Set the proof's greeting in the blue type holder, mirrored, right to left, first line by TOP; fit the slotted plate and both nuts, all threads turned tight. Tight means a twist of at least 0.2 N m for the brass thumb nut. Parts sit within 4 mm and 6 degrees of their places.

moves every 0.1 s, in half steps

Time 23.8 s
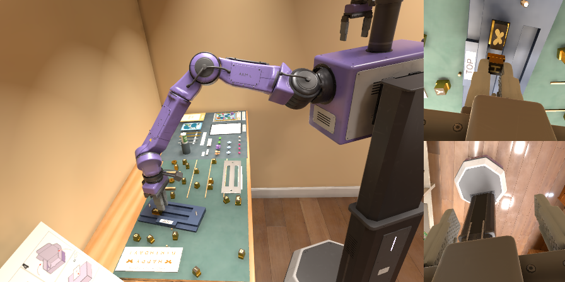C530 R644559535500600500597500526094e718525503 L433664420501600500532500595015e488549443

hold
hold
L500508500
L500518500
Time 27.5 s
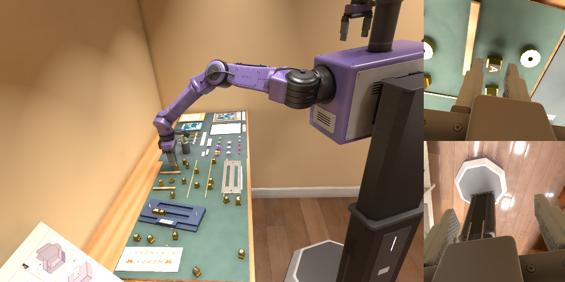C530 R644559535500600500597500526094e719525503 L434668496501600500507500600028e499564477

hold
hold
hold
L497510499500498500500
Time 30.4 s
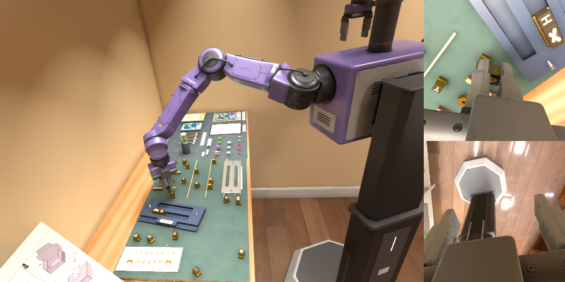C530 R644559535500600500597500526094e718525503 L436662440500600500409500458015e494552466

L506504393498386501500
L506508399498392501500
L504510421500416500500
L502510450500444500500
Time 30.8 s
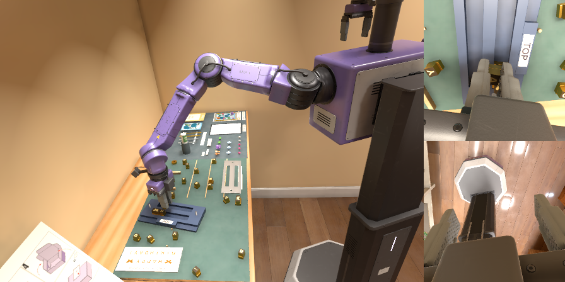C530 R644559535500600500597500526094e718526503 L437663420500600501461500408015e490554458

L500506477498474501500
L501502491
hold
L503498501500500500500
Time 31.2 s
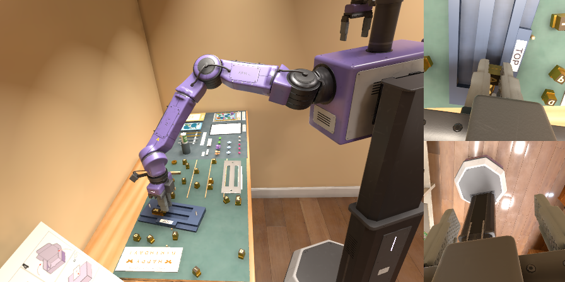C530 R644559536500600500597500526094e718526503 L437664418500600499468499405015e489555457

hold
L500502500
L498508501
L498516501
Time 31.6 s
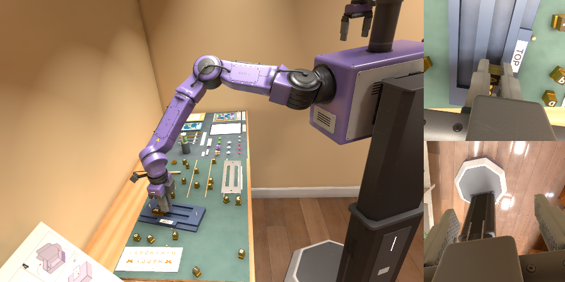C530 R644559535500600500597500526094e718526503 L437664418500600500468500405015e489556457

L500520500
L502522499
L500518500
L500516500
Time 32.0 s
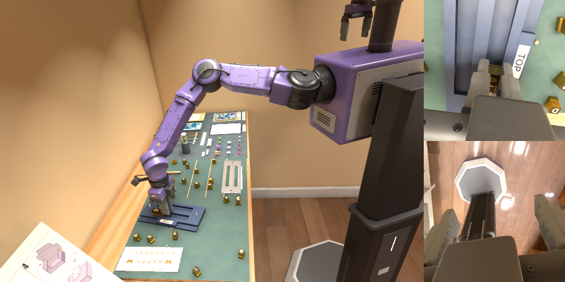C530 R644559535500600500597500526094e718526503 L437669418500600500468500405015e488558455

L498516501
L498516501e497514497
L498512501e498514501
hold
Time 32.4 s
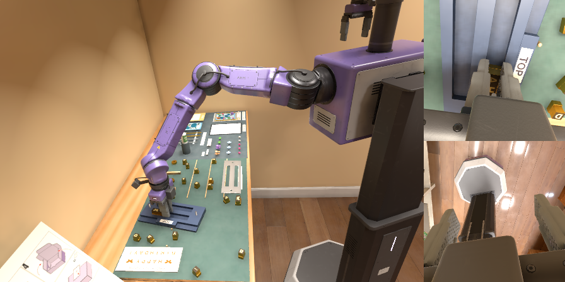C530 R644559535500600500597500526094e718526503 L437671418500600500468500405015e488560455

hold
hold
L500500500500500500510
L500500500502500499509
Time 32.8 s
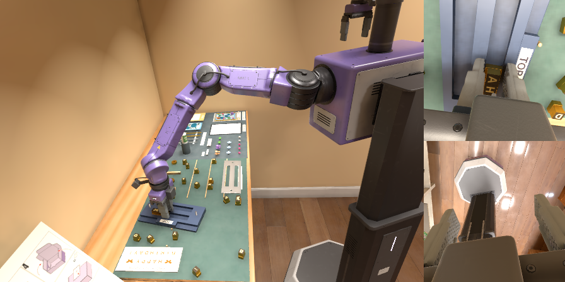C530 R644559535500600500597500526094e718526503 L437671418500600500468500405025e488561455

hold
hold
L500494500
L500474500
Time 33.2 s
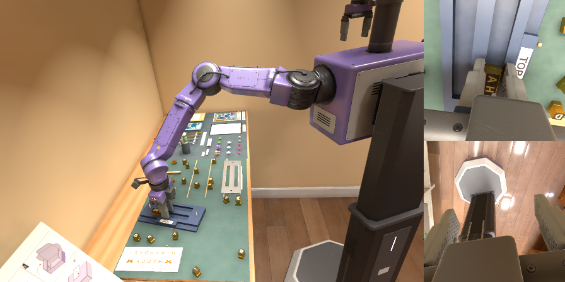C530 R644559535500600500597500526094e718526503 L437671418500600501468501405024e488561455

L500456500
L498462494500510500500
L495482487500526500504
L487498473500554500500
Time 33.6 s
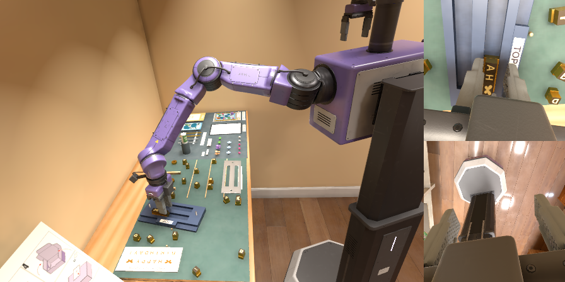C530 R644559536500600500597500526094e718526503 L436665417500600500458500409028e489557455

L480502460500580500500
L475502452500596500500e487516460
L474500448500602500500
L474498448501602502500
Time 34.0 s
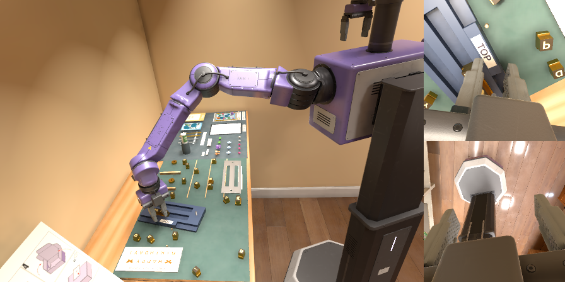C530 R644559535500600500597500526094e718525503 L431665408500600500413501450028e486559448

L475498447501604502500
L476500449501604502500
L474502450500604500500
L474506450500602500500
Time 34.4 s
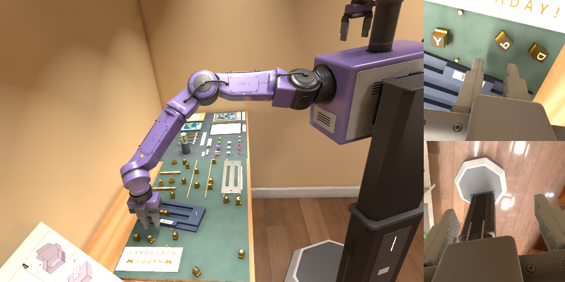C530 R644559535500600500597500526094e719526503 L427665398501600500401500516028e484562438

L475510452500596500500
L481512462501574502500
L488512475499548503500
L496508489499524503500
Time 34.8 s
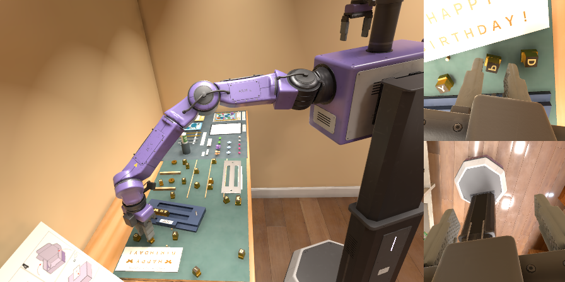C530 R644559535500600500597500526094e718526503 L423668392500600500418500557028e484567428

L499504496
L500500500500502500500
hold
hold
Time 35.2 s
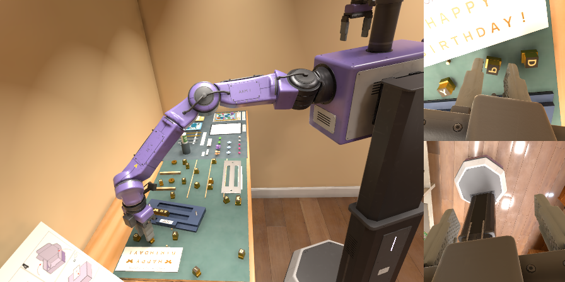C530 R644559535500600500597500526094e718526503 L423668392500600500419500559028e484567428

L500510500
L501520502
L501526502
L500526500
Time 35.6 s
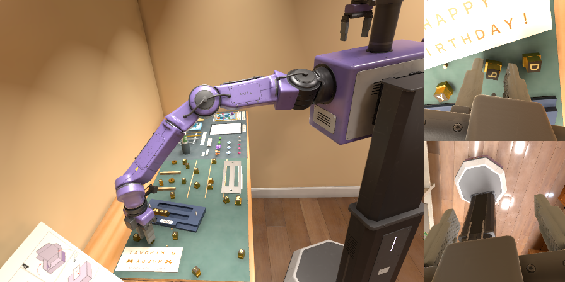C530 R644559535500600500597500526094e718526503 L423671392500600500419500558028e484569426

L499520498
L500512500500500500472
L500504500
hold
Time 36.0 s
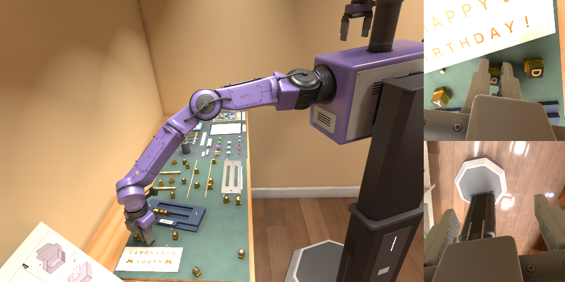C530 R644559535500600500597500526094e718525503 L423674392500600500419500558015e484571424

hold
L500498500
L503478501
L503452501
L505436507500490500500
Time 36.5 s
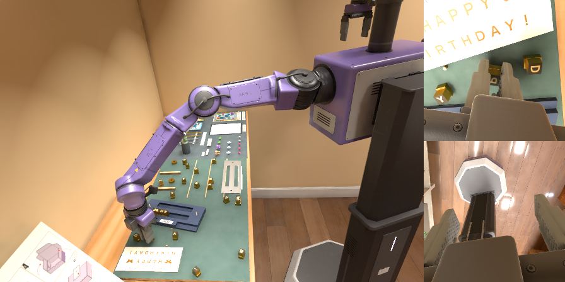C530 R643559535500600500597500526094e718526503 L423670392500600500419500558015e484568427

L509438513500474500500
L518460525500446500500
L524482536499420498500e505476558
L531496546499404498500
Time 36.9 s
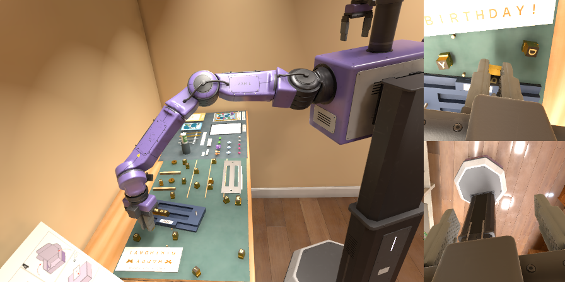C530 R644559535500600500597500526094e718526503 L426662396500600500405500531015e484561436

L534500549499398498500
L534500549500398500500
L536500548500396500500
L536498548500396500500
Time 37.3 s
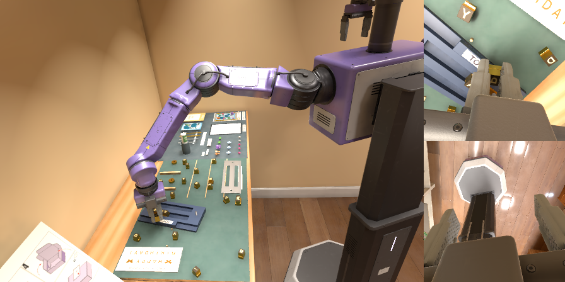C530 R644559535500600500597500526094e718526503 L433662405500600500406500465015e486557447

L534500549502396499500
L534504549502398499500e516486547
L532508545500404500500e515492546
L526510535499426498500e512500536
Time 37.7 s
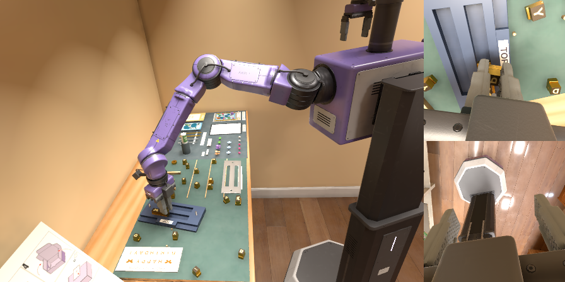C530 R644559535500600500597500526094e718525503 L439662414499600500448500415015e489554456

L518510523499452498500
L508506510500476500500
hold
hold
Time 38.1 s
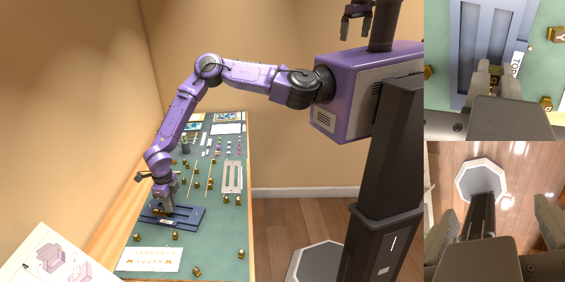C530 R644559535500600500597500526094e718526503 L441664417500600500468500405015e490555459

L500500500
hold
hold
L500508500
L497518499
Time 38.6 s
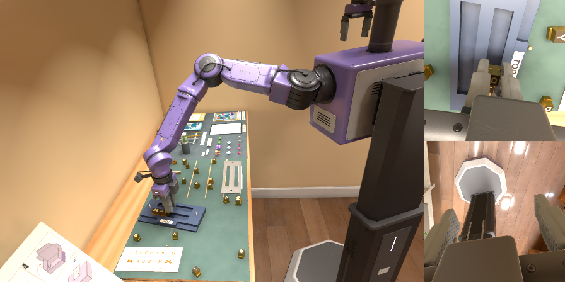C530 R644559535500600500597500526094e718526503 L441664417500600500468500405015e490555458

L499522498
L500522500500498500500
L500518500
L500516500
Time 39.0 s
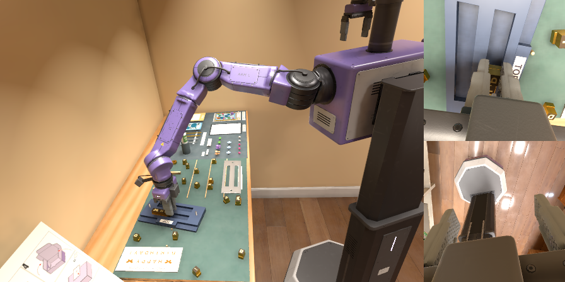C530 R644559535500600500597500526094e718526503 L441669417500600500468500405015e489557457

L500514500
L498516501
hold
L498506501
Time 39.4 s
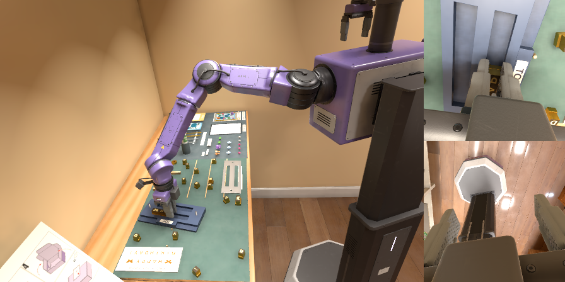C530 R644559535500600500597500526094e718526503 L441671417500600500468500405015e488559456

hold
hold
hold
L500500500500500500510
L500500500500500500509
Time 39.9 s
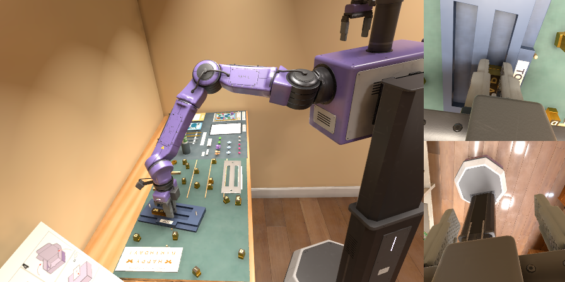C530 R644559535500600500597500526094e718526503 L441672417500600500468500405022e488559456

hold
L500498500
L500494500
L500474500
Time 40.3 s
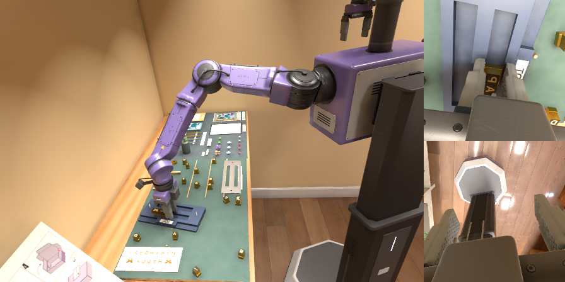C530 R644559535500600500597500526094e718526503 L441671417500600500468500405024e488559456

L503456501500502500500
L512462504500506500500
L531482509500512500504
L564496521500526500500e518474530
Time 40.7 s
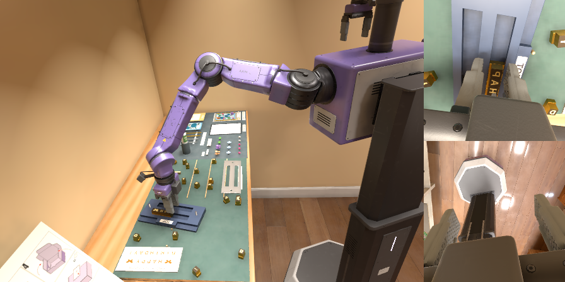C530 R644559535500600500597500526094e718526503 L444665418499600500463500407028e490554459

L591500531500540500500
L611500539499548498500
L618498540499550498500
L621498541499550498500e536450527
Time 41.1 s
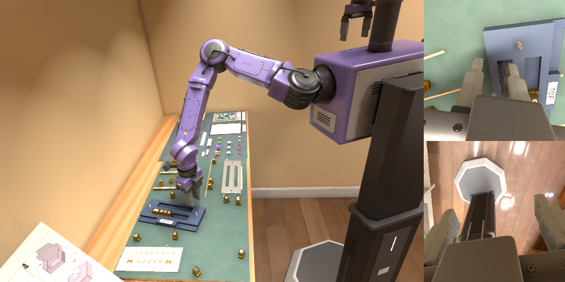C530 R644559536500600500597500526094e718525503 L464665425499600500437499422028e496545465

L620500539502550499500e535456523
L618506540502550499500e529466519
L611512537499548498500e523476515
L586514529499538498500e514490514
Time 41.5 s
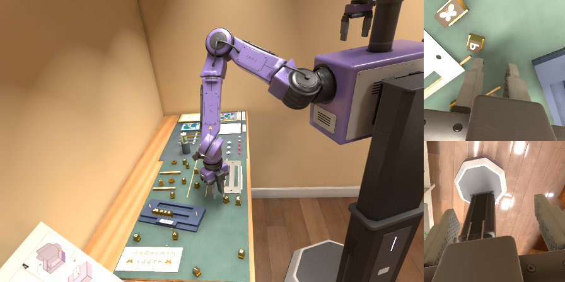C530 R644559535500600500597500526094e718525503 L484666432499600500418499442028e502538469

L557514519499524498500
L527510509502512499500
hold
hold
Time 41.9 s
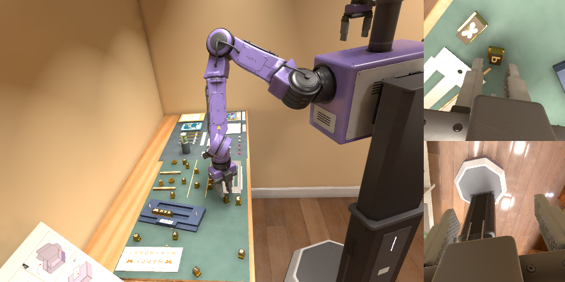C530 R644559535500600500597500526094e719525503 L491668434500600500412500452028e503538471

hold
hold
L500508500
L499518503500498500500
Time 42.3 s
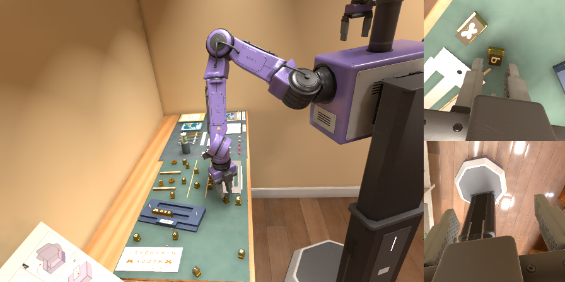C530 R644559535500600500597500526094e719525503 L491669434500600500412500452028e502539470

L498526501
L498526501
L500520500
L501512502500500500472
